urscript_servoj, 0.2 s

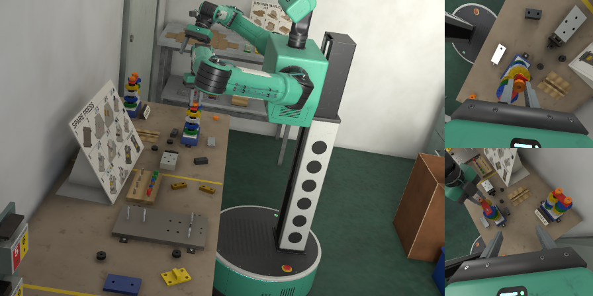R joints 100 59 -77 130 -80 69 15, 473 -141 1102, 29 50 -82, 86 -51 0, 73. L joints 106 36 -99 126 -79 83 -161, 429 100 978, 0 0 -100, 94 35 0, 24. Torso joints 578. Base. Camera 488 2007 1771, -9 -89 -46, -99 3 15
servoj([1.7507, 1.0274, -1.3376, 2.2644, -1.3981, 1.2047, 0.2567]) # right
rq_move(87) # right
servoj([1.8486, 0.6270, -1.7204, 2.1927, -1.3820, 1.4525, -2.8136]) # left
rq_move(199) # left
set_torso([0.578])
set_base([0.000, 0.000, 0.0000])

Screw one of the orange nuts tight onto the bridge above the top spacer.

servoj([1.8490, 0.6288, -1.7202, 2.1922, -1.3805, 1.4544, -2.8160]) # left
rq_move(171) # left
set_base([0.000, 0.000, 0.0003])
